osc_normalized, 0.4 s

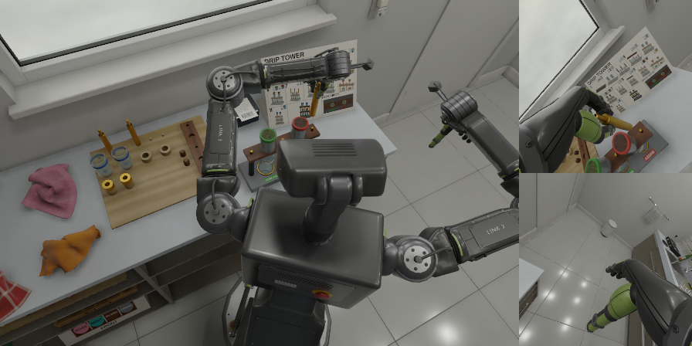R 489 -374 1134, -1 1 -100, 58 -82 -1, 96, tips 15 -12 123, 21 106 124, 4 106 125, -13 107 122, -28 104 102. L 557 51 1165, 1 1 -100, -90 -43 -1, 14, tips 15 -29 125, 24 -58 125, 6 -57 126, -10 -43 56, -22 -42 51. Base. Camera -262 68 1941, 51 10 -85, 23 -97 3

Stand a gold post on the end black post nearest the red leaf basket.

[-0.001, 0.004, 0.002, 0.000, 0.000, 0.000, -1.00, 0.000, 0.000, 0.000, 0.000, 0.000, 0.000, 0.000, 0.000, 0.000, 0.000, 0.000, 0.000, 0.000, 0.000, 0.000, 0.007, -0.079, -0.051, 0.001, 0.000, -0.013, 0.99, 0.000, 0.000, 0.000, 0.000, 0.000, 0.000, 0.000, 0.000, 0.000, 0.000, 0.000, 0.000, 0.000, 0.000, 0.000, 0.000, 0.000, 0.000]
